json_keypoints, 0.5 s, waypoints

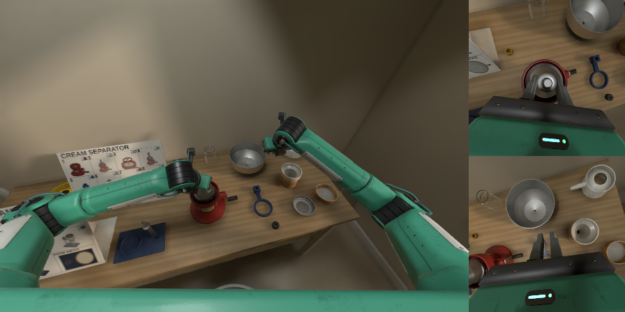R 657 -156 258, 48 8 -88, 16 -99 0, 13. L 525 132 203, 48 -10 -87, -19 -98 0, 37. Base. Camera 137 1 762, 70 0 -72, 1 -100 0
{"right": {"points": [599.6, -165.2, 363.2, 653.9, -139.2, 258.0, 659.4, -172.1, 258.0]}, "left": {"points": [467.6, 143.9, 307.4, 519.2, 104.1, 202.6, 530.3, 160.5, 202.4]}, "base": [0.0, 0.0, 0.000]}

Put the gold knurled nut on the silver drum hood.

{"right": {"points": [599.5, -165.8, 363.1, 653.9, -139.8, 258.0, 659.4, -172.7, 258.0]}, "left": {"points": [466.5, 143.7, 307.5, 518.1, 96.8, 203.4, 531.5, 168.0, 203.1]}, "base": [0.1, -0.2, 0.000]}
